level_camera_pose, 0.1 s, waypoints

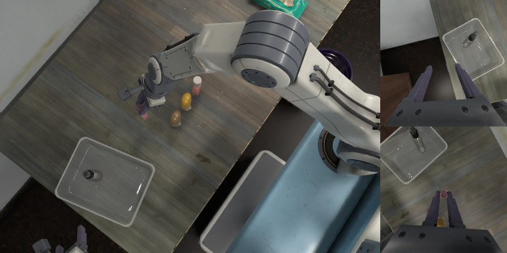R -134 906 233, -35 93 -12, -34 0 94, 16. L -299 884 -120, -29 90 31, 72 0 69, 60. Camera 1804, 0 98 19, 100 0 0
R467727308465593488466500594016 L425721220471590531572500569060

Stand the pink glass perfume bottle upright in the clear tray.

R456726280467592481451500587000 L425721220471591531573500568060
